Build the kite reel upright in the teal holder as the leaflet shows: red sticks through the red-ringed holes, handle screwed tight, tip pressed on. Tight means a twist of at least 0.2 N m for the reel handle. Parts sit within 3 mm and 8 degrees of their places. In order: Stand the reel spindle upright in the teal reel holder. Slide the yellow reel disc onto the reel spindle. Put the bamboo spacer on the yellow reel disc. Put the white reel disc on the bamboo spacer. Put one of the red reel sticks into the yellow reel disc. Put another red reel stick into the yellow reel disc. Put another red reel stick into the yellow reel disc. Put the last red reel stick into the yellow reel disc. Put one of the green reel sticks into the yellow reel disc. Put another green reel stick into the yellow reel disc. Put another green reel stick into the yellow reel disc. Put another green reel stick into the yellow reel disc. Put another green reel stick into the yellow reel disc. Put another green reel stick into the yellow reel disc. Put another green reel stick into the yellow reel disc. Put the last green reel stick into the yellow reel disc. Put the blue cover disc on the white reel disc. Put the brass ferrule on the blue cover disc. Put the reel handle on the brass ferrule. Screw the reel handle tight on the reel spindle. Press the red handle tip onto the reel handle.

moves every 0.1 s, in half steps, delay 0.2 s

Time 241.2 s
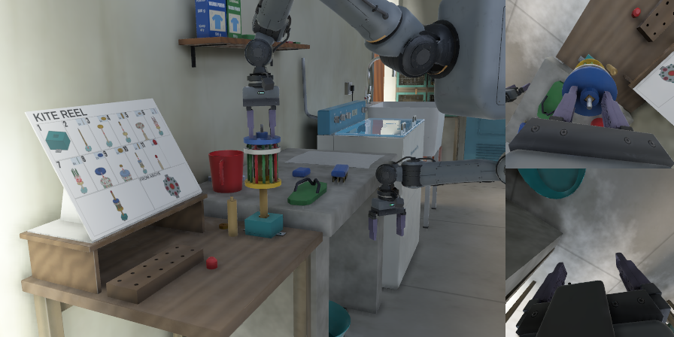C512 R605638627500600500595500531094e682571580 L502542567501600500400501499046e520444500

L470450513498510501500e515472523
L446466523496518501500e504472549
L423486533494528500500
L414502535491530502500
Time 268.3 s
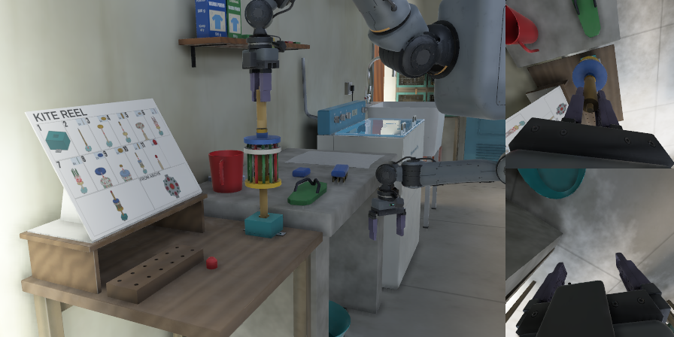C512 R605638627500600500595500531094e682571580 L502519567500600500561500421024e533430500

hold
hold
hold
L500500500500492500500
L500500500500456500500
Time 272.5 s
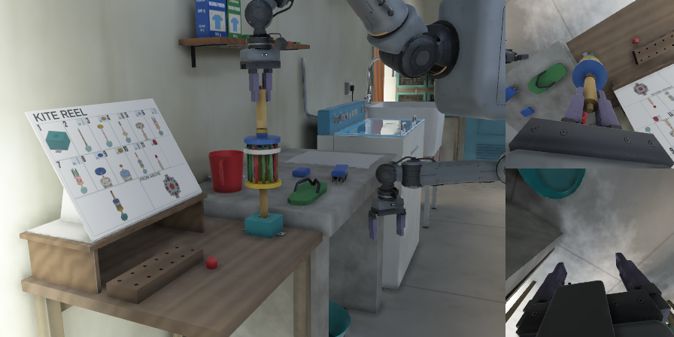C512 R605638627500600500595500531094e682571580 L502519567500600500406500467025e529434498

L500500500500606500500e500500500
L500500500499606502500
L500500500499606502500e500500500
L500500500499604502500e494506498
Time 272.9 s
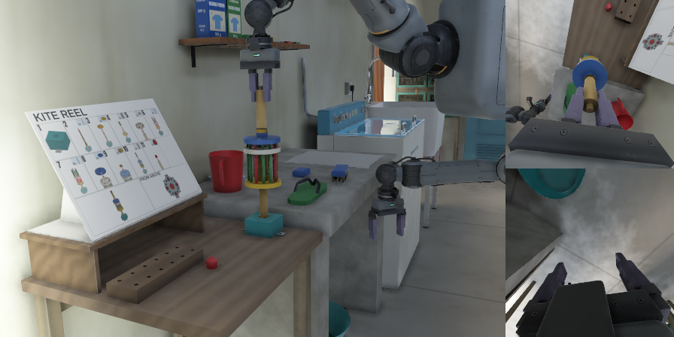C512 R605638627500600500595500531094e682571580 L502519567500600500410500544025e531432499

L500500500499606502500
L498500499499606502500e501500502
L498500499499606502500e496506499
L500500500499606502500
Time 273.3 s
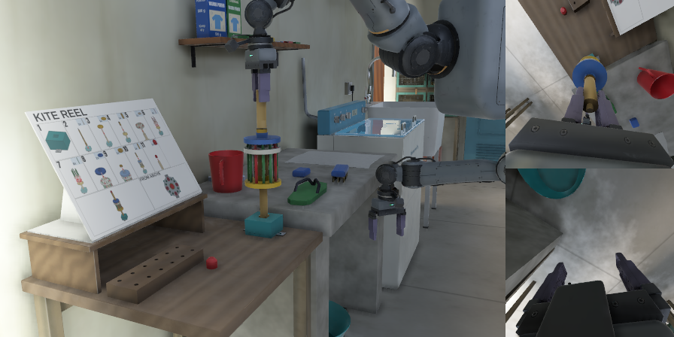C512 R605638627500600500595500531094e682571580 L502519567500600500470500595025e531432499

L500500500499606502500e502498501
L498500499499606502500e497504497
L498500501499606502500
L498500499499606502500
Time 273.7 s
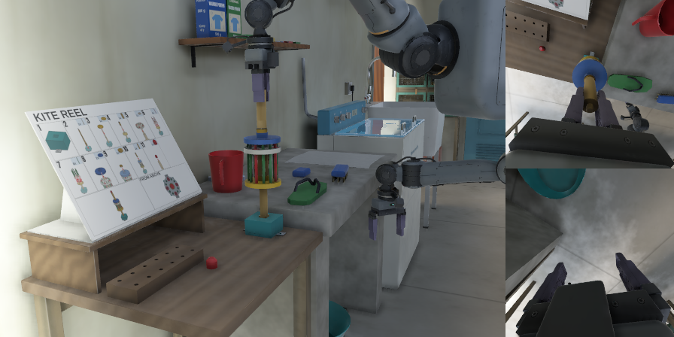C512 R605638627500600500595500531094e682571580 L503519567500600500548500588024e531432499

L500500500502606501500e499504496
L500500500502606501500
L499500502499606502500e502498501
L499500502500606500500e493508496
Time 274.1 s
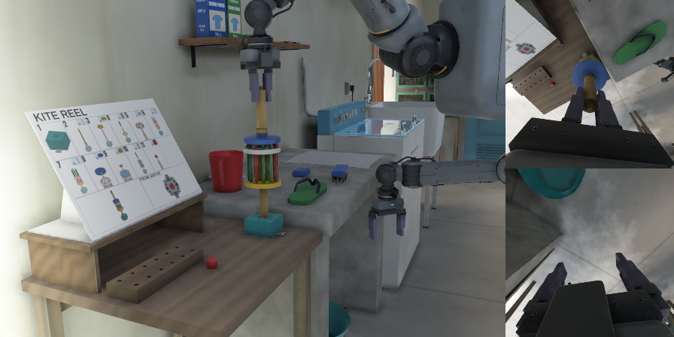C512 R605638627500600500595500531094e682571580 L502519567500600500596500526024e531432499

L499500502502606501500
L500500500502606501500e504496499
L500500500500606500500e497506495
L500500500500606500500
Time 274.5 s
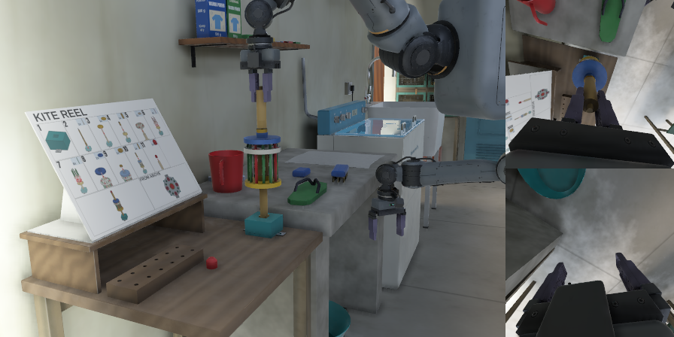C512 R605638627500600500595500531094e682571580 L502519567500600500586500449024e531432499

L499500502500606500500
L500500500500598500500
L500500500500560500500
L500500500500522500500
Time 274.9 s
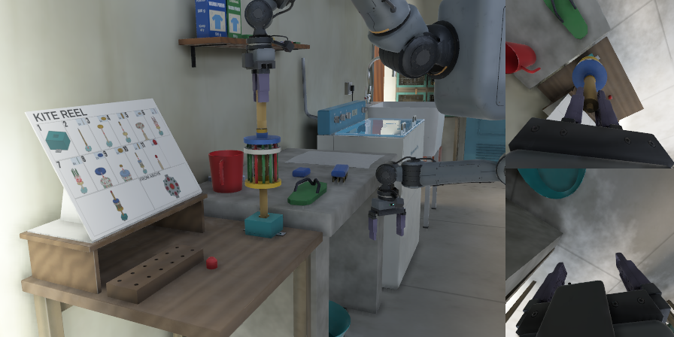C512 R605638627500600500595500531094e682571580 L502519567500600500523500403024e532431500

hold
hold
L500500500500498500510
hold
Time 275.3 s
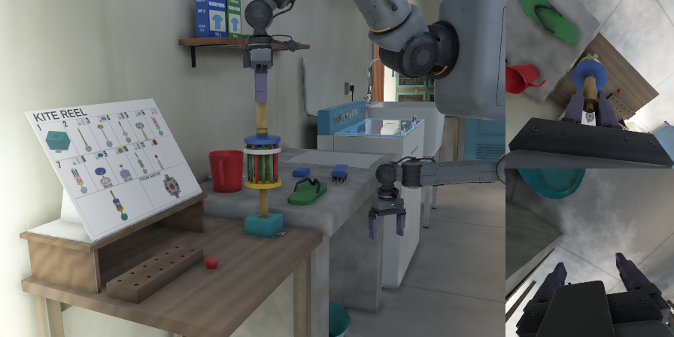C512 R605638627500600500595500531094e682571580 L502519567500600500505500400024e533429500

hold
hold
hold
hold
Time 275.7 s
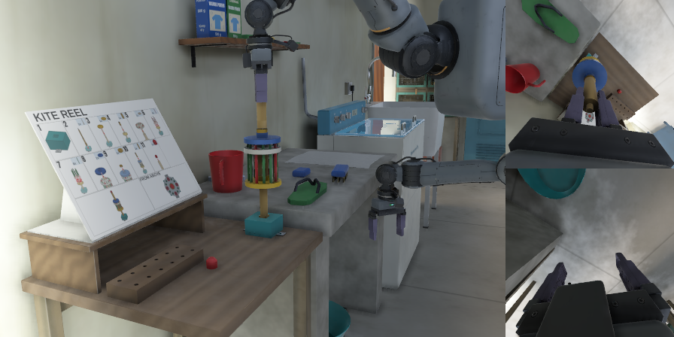C512 R605638627500600500595500531094e682571580 L502519567500600500506500400027e533429500

L500500500500494500500
L500500500502456501500
L500500500502414501500
L500500500500396500500
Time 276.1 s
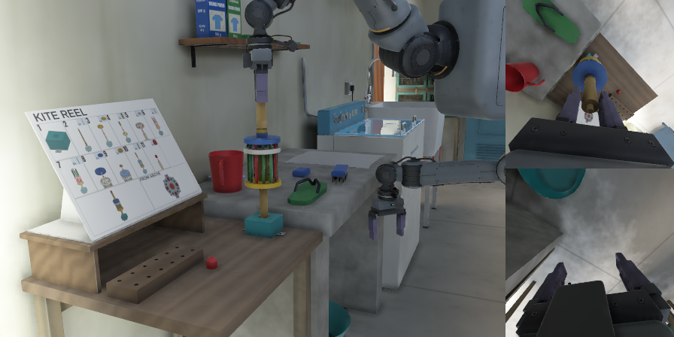C512 R605638627500600500595500531094e682571580 L502519567500600500512500401034e533430500

L500500500500392500500
L500500500500392500500
L500500500500392500500
L500500500500392500500e500498500
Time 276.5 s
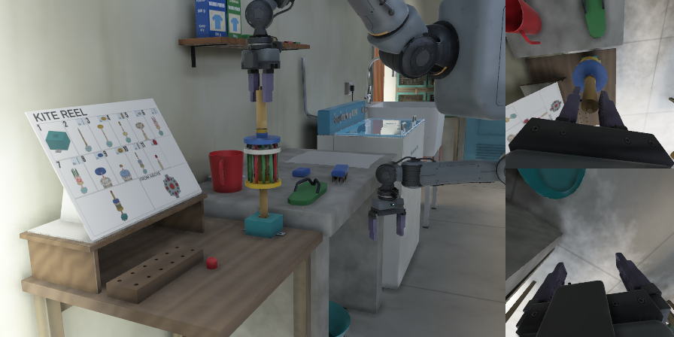C512 R605638627500600500595500531094e682571580 L502519567500600500579500438034e530433498

L500500500500394500500
L500500500500394500500e498502499
L499500502502392501500e506494500
L500500500502392501500
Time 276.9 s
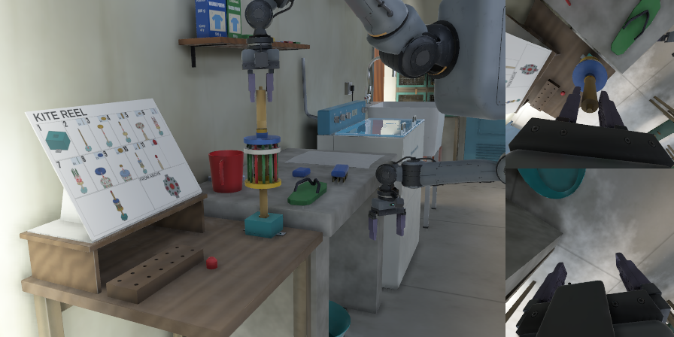C512 R605638627500600500595500531094e682571580 L502519567500600500599500515034e528435498

L500500500500394500500e496504499
L500500500500392500500e505492503
L500500500500392500500
L500500500500394500500
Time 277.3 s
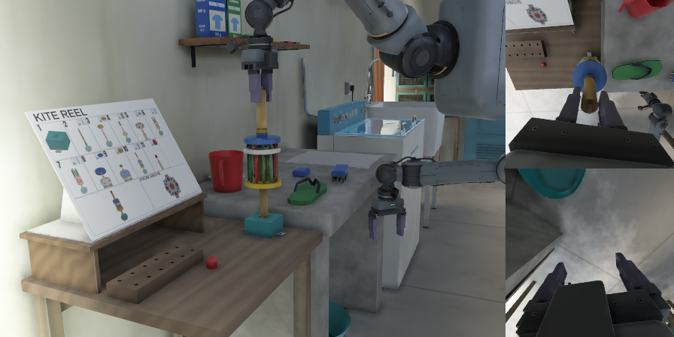C512 R605638627500600500595500531094e682571580 L502519567500600500565500576034e528435498

L500500500500394500500e504496501
L500500500500392500500e508490502
L500500500500392500500
L500500500502392501500e502498499
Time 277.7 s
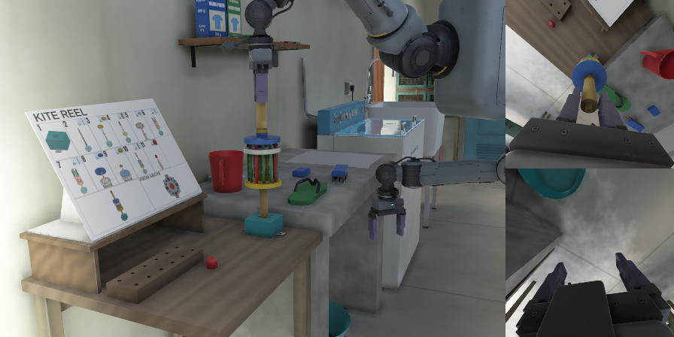C512 R605638627500600500595500531094e682571580 L502519567499600500479500598034e528435498

L500500500502392501500e508492500
L500500500500394500500
L502500501501392498500e498504501
L500500500501392498500e504494501
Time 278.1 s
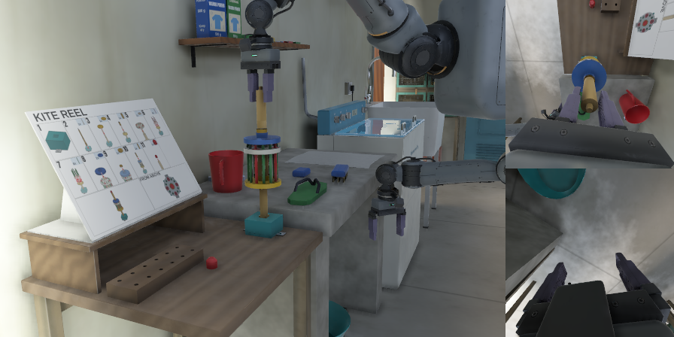C512 R605638627500600500595500531094e682571580 L502519567499600500414499551034e529434498

L501500498500392500500
L500500500500392500500e500500500
L500500500500400500500e508492502
L500500500500438500500
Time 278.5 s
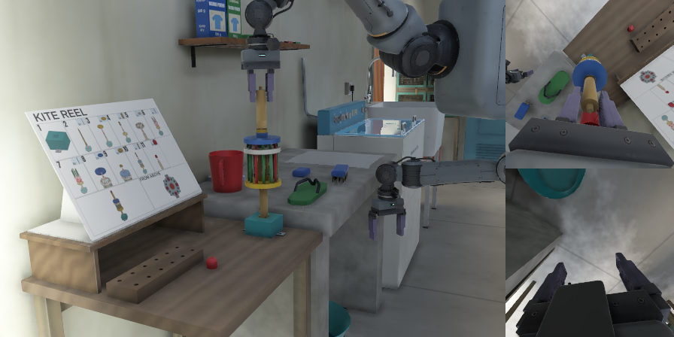C512 R605638627500600500595500531094e682571580 L502519567500600500404500472034e528435498

hold
hold
L500500500500500500465
hold
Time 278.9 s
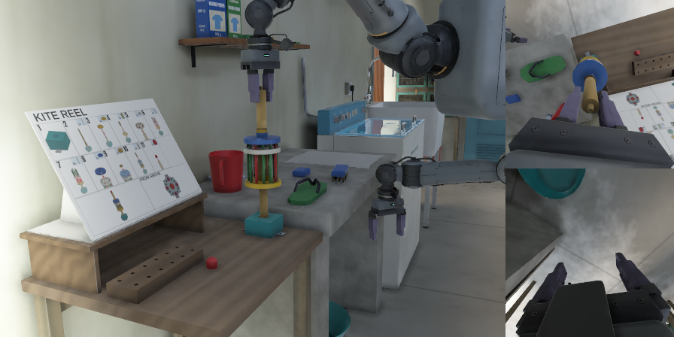C512 R605638627500600500595500531094e682571580 L502519567500600500421500438034e529434498

hold
hold
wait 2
L500500500500508500500
L500500500500544500500
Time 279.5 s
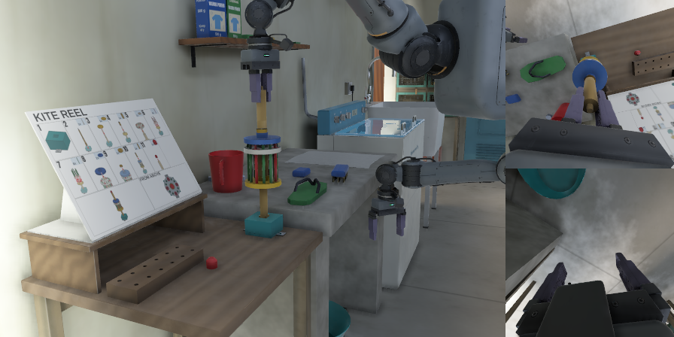C512 R605638627500600500595500531094e682571580 L502519567500600500421500438024e529434498

L500500500500584500500
L500500500500602500500
L500500500500606500500e502498501
L500500500500606500500
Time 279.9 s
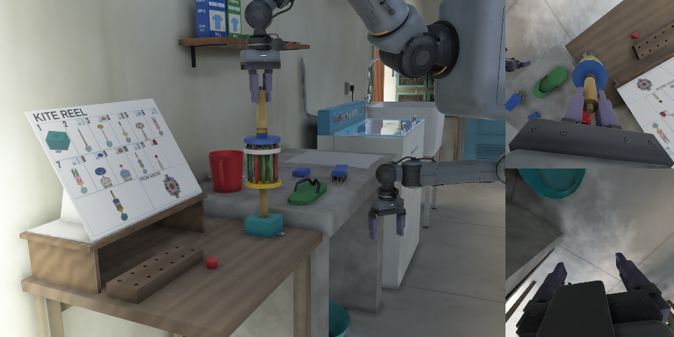C512 R605638627500600500595500531094e682571580 L502519567500600500405500468025e530433498

L500500500499606502500e503494503
L500500500500606500500e497504497
L500500500500606500500
L500500500499606502500e504496501
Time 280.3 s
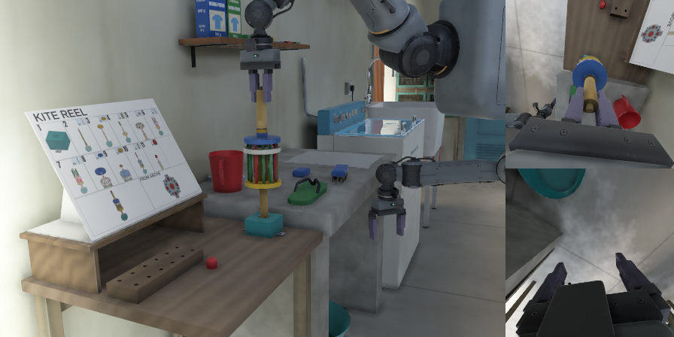C512 R605638627500600500595500531094e682571580 L502519567500600500416500554025e531432499

L500500500499606502500e495506497
L498500499500606500500
L498500499500606500500
L500500500500604500500e499502498
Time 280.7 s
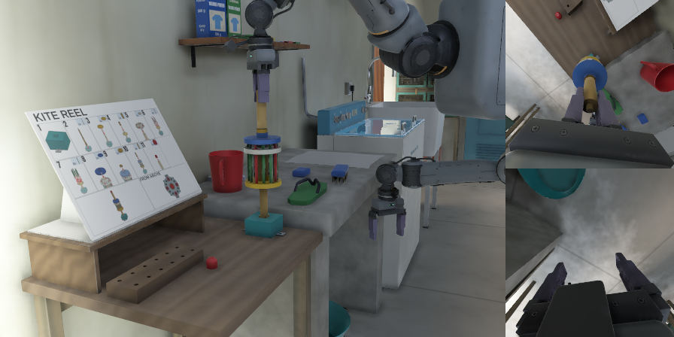C512 R605638627500600500595500531094e682571580 L503519567500600500481500598025e530433499

L500500500499606502500
L500500500500606500500
L500500500500606500500e497506497
L500500500500606500500
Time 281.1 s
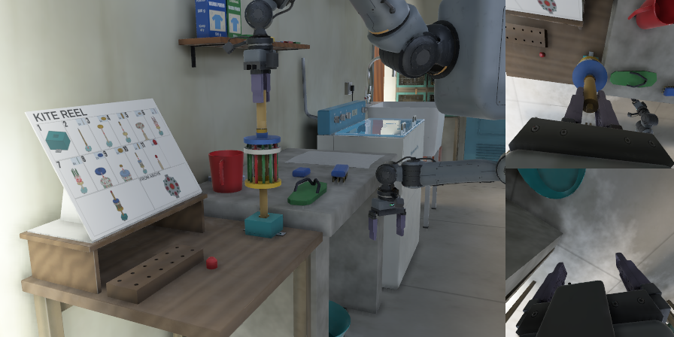C512 R605638627500600500595500531094e682571580 L502519567500600500558500582025e531432499

L499500502500606500500
L500500500500606500500e495506497
L500500500502606501500
L500500500500606500500
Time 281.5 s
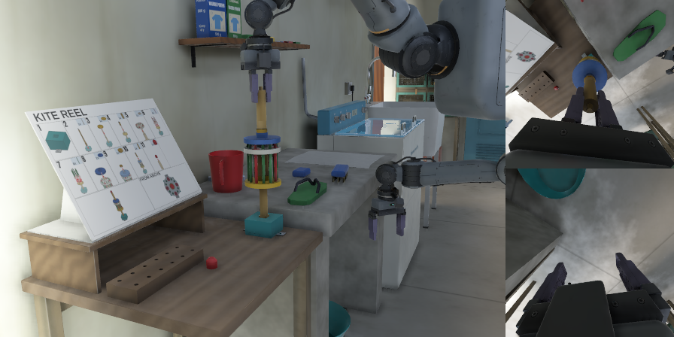C512 R605638627500600500595500531094e682571580 L502519567500600500599500515025e532431500

L499500502500606500500e495506497
L500500500500606500500
L500500500500606500500
L500500500500606500500
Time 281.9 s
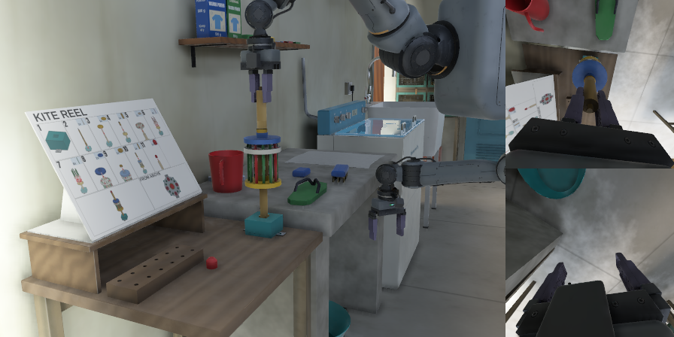C512 R605638627500600500595500531094e682571580 L502519567500600500585500447025e531432499

L500500500500598500500e495506497
L500500500500560500500
L500500500500522500500
hold
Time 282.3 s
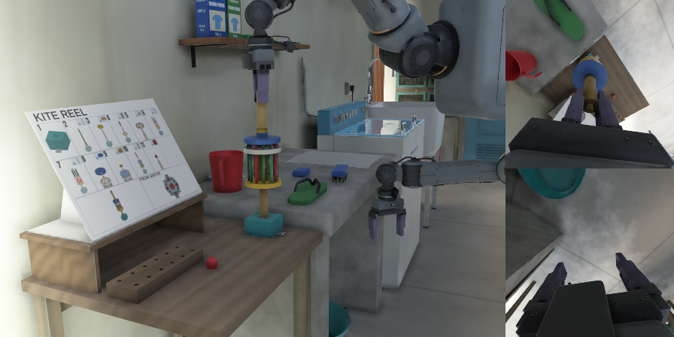C512 R605638627500600500595500531094e682571580 L502519567500600500518500402025e532431499

hold
L500500500500500500510
hold
hold
hold
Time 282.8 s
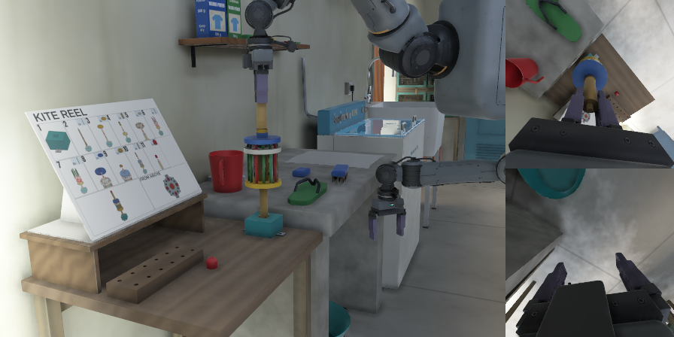C512 R605638627500600500595500531094e682571580 L502519567500600500514500401025e531432499

L500500500500492500500
L500500500500456500500
L499500502500416500500
L499500502500400500500
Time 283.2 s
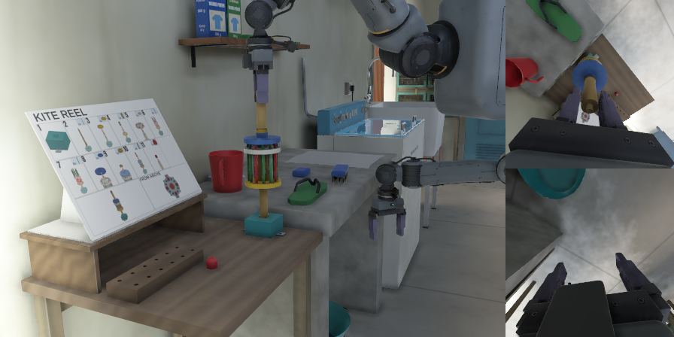C512 R605638627500600500595500531094e682571580 L502519567500600500516500401035e531432499

L500500500500396500500e493510496
L500500500500396500500e501500498
L501500498500396500500
L500500500500396500500e495506497
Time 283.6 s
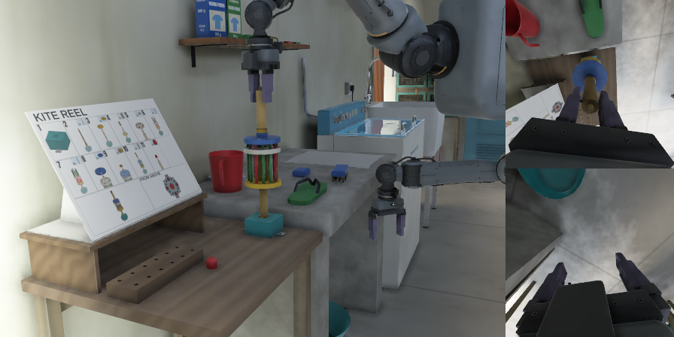C512 R605638627500600500595500531094e682571580 L502519567500600500569500428035e529435498

L499500502502396501500e504494501
L500500500500396500500
L501500498500396500500e498504499
L500500500500396500500e506494502
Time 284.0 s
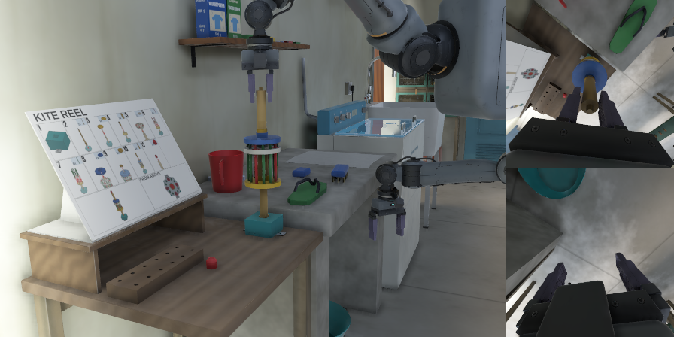C512 R605638627500600500595500531094e682571580 L502519567500600500600500498035e529435498

L500500500500396500500
L500500500500396500500
L500500500500396500500e506496502
L500500500500396500500e510488503
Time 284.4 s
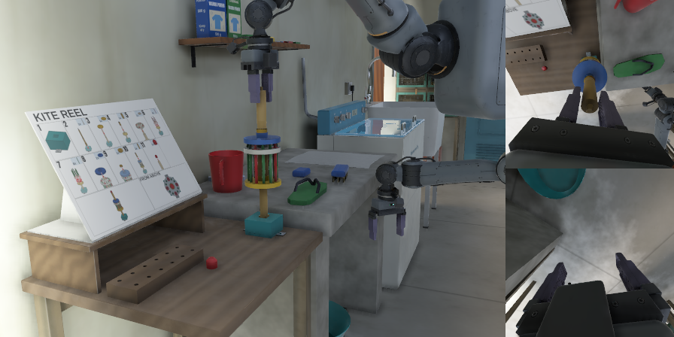C512 R605638627500600500595500531094e682571580 L502519567500600500571500570035e528435498

L500500500500396500500
L500500500500396500500e498502499
L500500500500396500500e506494502
L500500500500398500500
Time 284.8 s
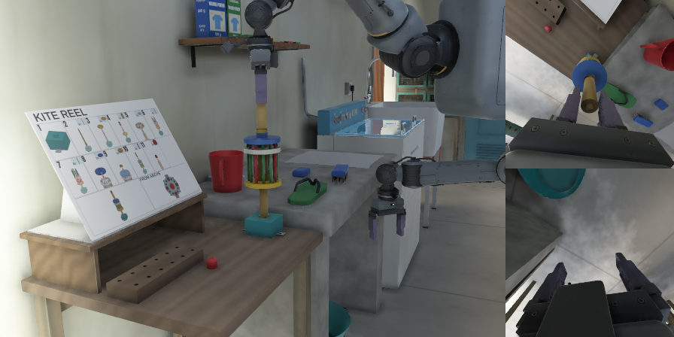C512 R605638627500600500595500531094e682571580 L502519567500600500490500600035e528435498

L500500500500398500500e494506498
L500500500500396500500e506492502
L500500500500396500500
L500500500500396500500e496504499
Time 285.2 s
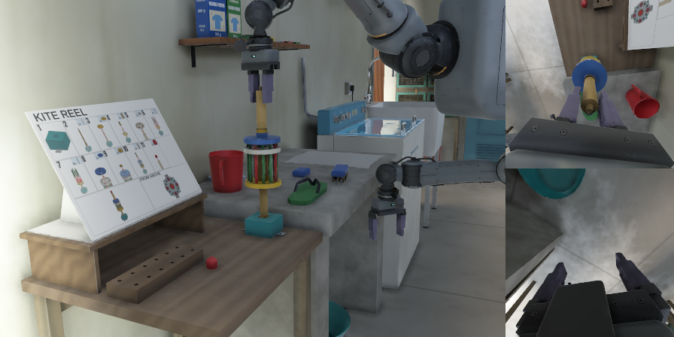C512 R605638627500600500595500531094e682571580 L502519567500600500423500563035e528435498

L500500500500396500500e506494502
L500500500500396500500
L500500500500404500500e495508497
L500500500502440501500
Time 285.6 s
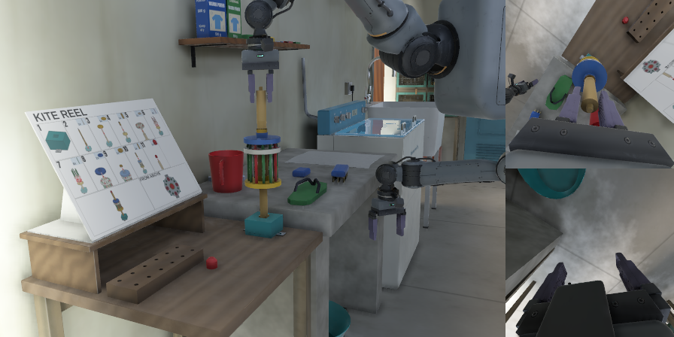C512 R605638627500600500595500531094e682571580 L502519567500600500401500489035e529434498

L500500500500478500500
hold
L500500500500500500465
hold
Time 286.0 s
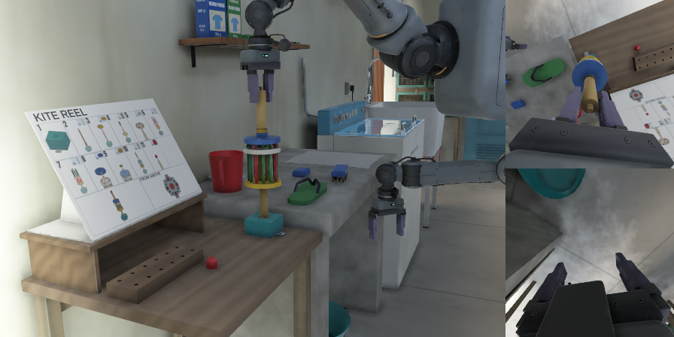C512 R605638627500600500595500531094e682571580 L502519567500600500416500445035e528436498

hold
hold
hold
hold
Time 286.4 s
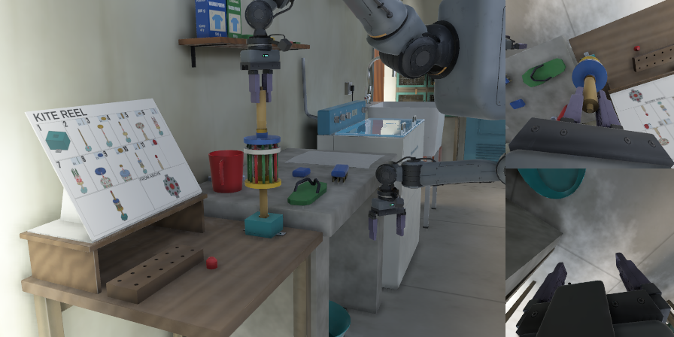C512 R605638627500600500595500531094e682571580 L502519567500600500416500445025e528436498

L500500500500508500500
L500500500500546500500
L500500500500584500500
L500500500500602500500
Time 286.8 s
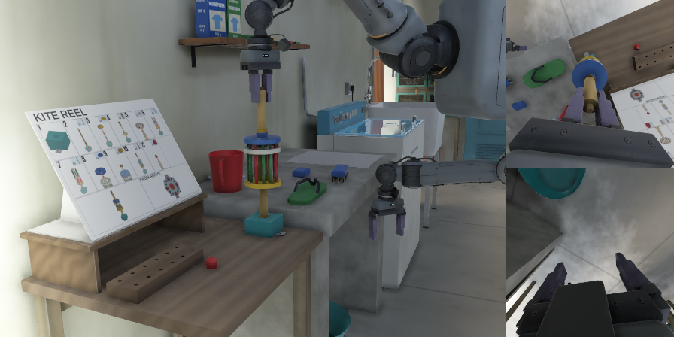C512 R605638627500600500595500531094e682571580 L502519567500600500413500451024e528436498

L500500500500606500500e518476509
L500500500500606500500e507490506
L500500500500606500500e498502501
L500500500499606502500
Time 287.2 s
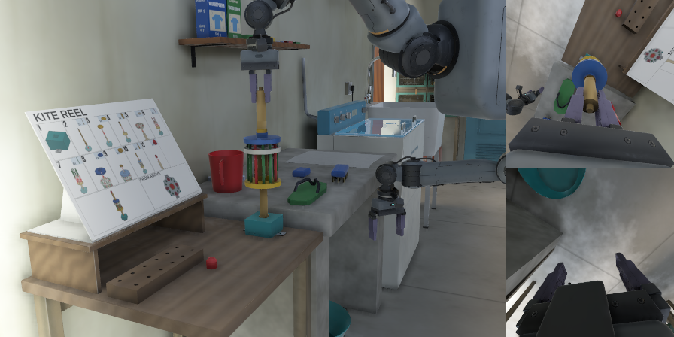C512 R605638627500600500595500531094e682571580 L502519567500600500403500526024e531432499

L500500500499606502500e499500502
L500500500499606502500e494506498
L500500500499606502500
L500500500499606502500e501500502
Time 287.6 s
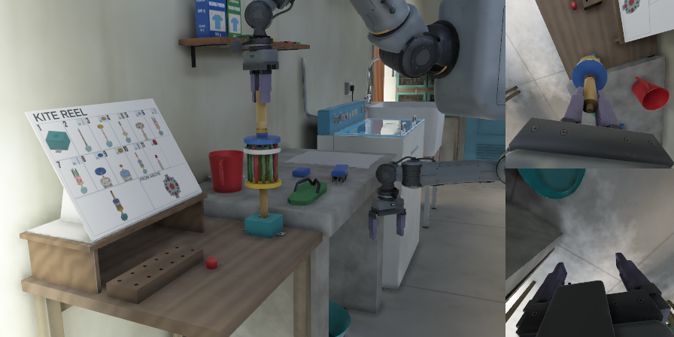C512 R605638627500600500595500531094e682571580 L502519567500600500451500587024e531432499

L498500499499606502500e496506499
L498500499499606502500
L498500499499606502500e500498500
L500500500499606502500e496504499
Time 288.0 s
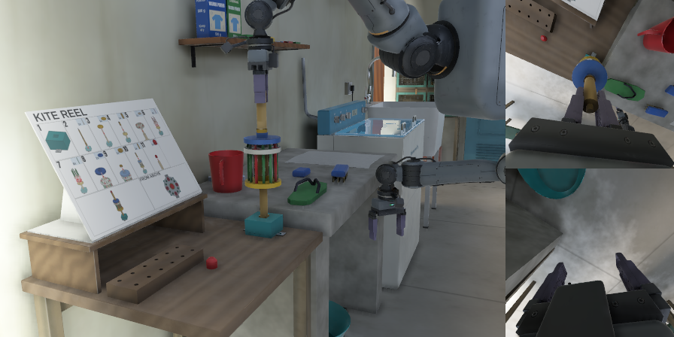C512 R605638627500600500595500531094e682571580 L502519567500600500529500596024e530433499

L499500502499606502500
L498500499500606500500e502500501
L498500499500606500500e497506497
L500500500499606502500
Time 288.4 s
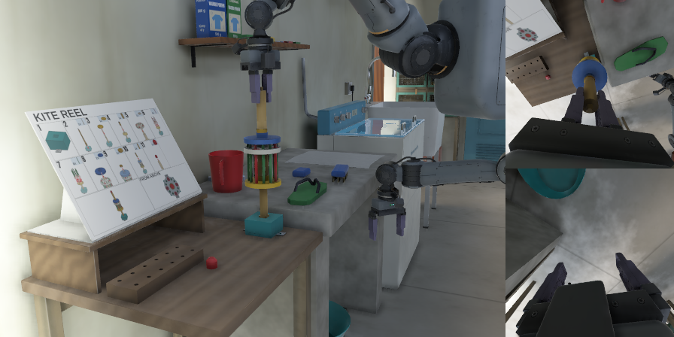C512 R605638627500600500595500531094e682571580 L502519567500600500589500545024e531432499

L500500500500606500500e506492502
L500500500500604500500e497504497
L500500500500604500500
L499500502500606500500e504496501
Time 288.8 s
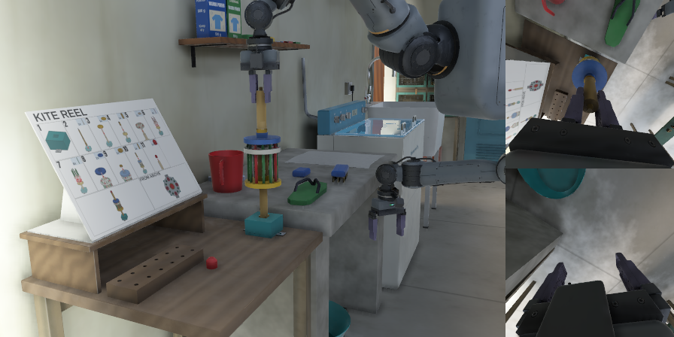C512 R605638627500600500595500531094e682571580 L502519567500600500594500467024e531432499

L500500500500606500500e495506497
L500500500500606500500
L500500500500600500500
L500500500500562500500
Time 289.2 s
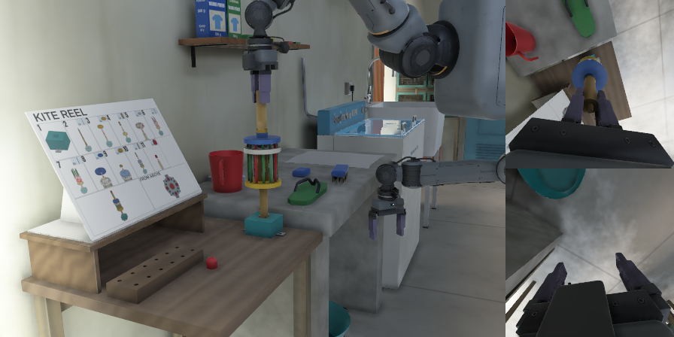C512 R605638627500600500595500531094e682571580 L502519567500600500542500409024e530432499

hold
hold
L500500500500500500500
hold
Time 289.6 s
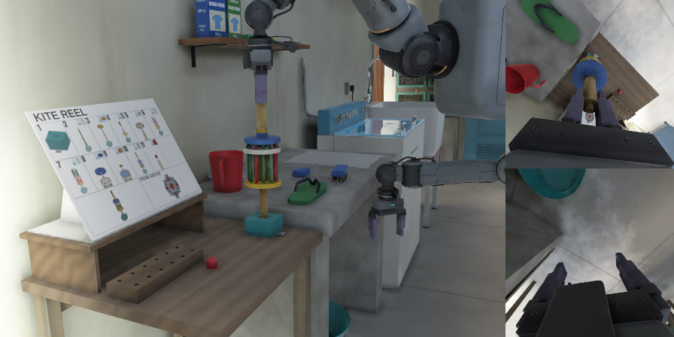C512 R605638627500600500595500531094e682571580 L502519567500600500505500400024e532431500

L500500500500500500510
hold
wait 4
L500500500500492500500
L500500500500454500500
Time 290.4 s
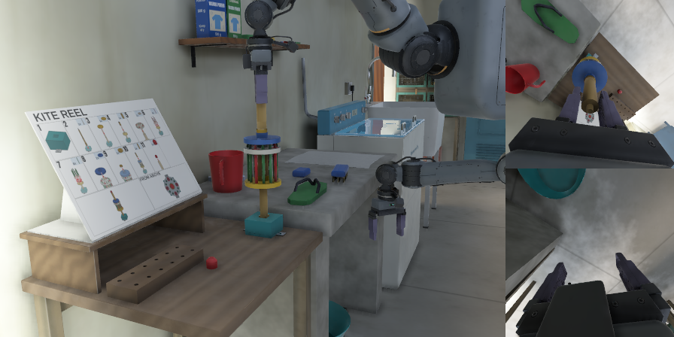C512 R605638627500600500595500531094e682571580 L502519567500600500505500400034e532431500

L500500500502414501500
L499500502502398501500
L500500500500394500500
L500500500500392500500
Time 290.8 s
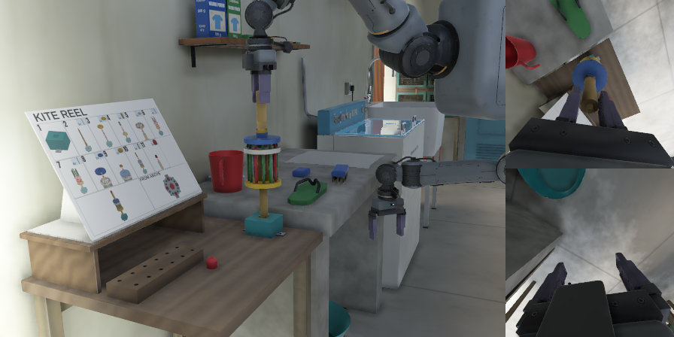C512 R605638627500600500595500531094e682571580 L502519567500600500547501412034e530432499

L500502500500392500500e499498502
L500500500500392500500
L500500500500392500500e498502499
L500500500500394500500e506494502
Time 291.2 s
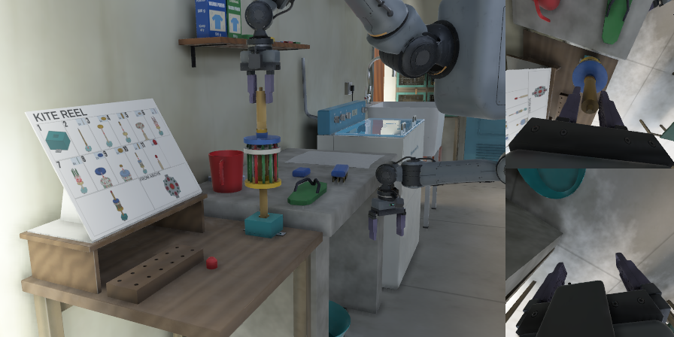C512 R605638627500600500595500531094e682571580 L502520567500600500597500474034e528435498

L500500500500394500500
L500500500500392500500
L500500500502392501500e504496499
L500500500502392501500
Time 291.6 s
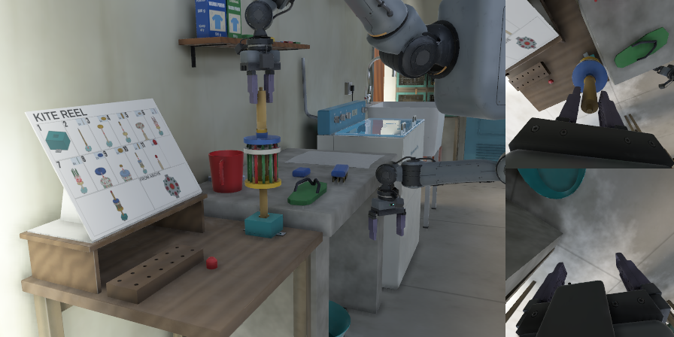C512 R605638627500600500595500531094e682571580 L502520567500600500590500544034e528435498

L500500500500394500500e498504499
L500500500500392500500e505492503
L500500500500392500500
L500500500500392500500e494506498
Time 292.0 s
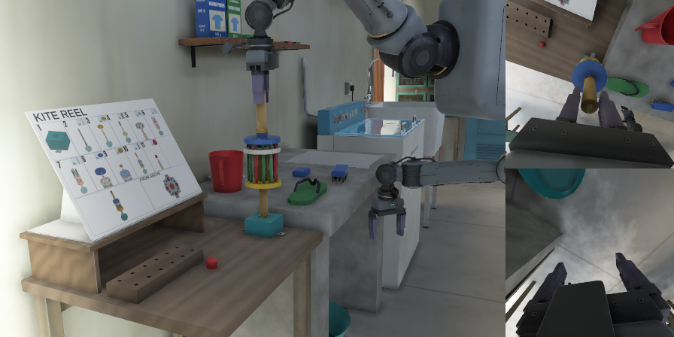C512 R605638627500600500595500531094e682571580 L502520567500600500520500598034e528436498

L500500500500392500500e502500501
L500500500500394500500e508492502
L500500500500394500500
L500500500500392500500e500500500
